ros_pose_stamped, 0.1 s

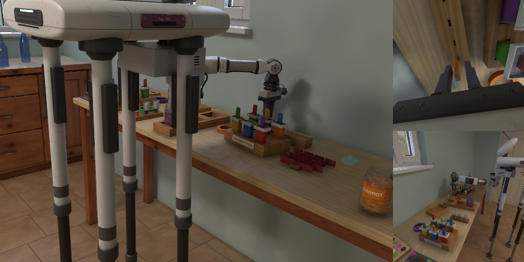R 784 41 952, 0 2 -100, -100 -1 0, 26. Base. Camera -589 -966 1407, 65 70 -31, 74 -67 4
pose: {position: {x: 0.7835, y: 0.0413, z: 0.9522}, orientation: {x: -0.709, y: 0.705, z: 0.006, w: 0.005}}
gripper: {position: 0.0263}
base: {forward: 0.0000, left: 0.0000, turn_left: 0.000}

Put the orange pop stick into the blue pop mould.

pose: {position: {x: 0.7837, y: 0.0412, z: 0.9519}, orientation: {x: -0.709, y: 0.705, z: 0.006, w: 0.005}}
gripper: {position: 0.0003}
base: {forward: -0.0001, left: 0.0002, turn_left: 0.000}
